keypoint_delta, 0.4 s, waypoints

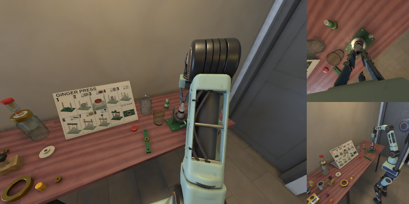R 207 446 610, 2 100 9, 98 0 -20, 19. Base. Camera 1574, 0 60 80, 100 0 0

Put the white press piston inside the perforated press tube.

R500504500504500500495500502 B500500500
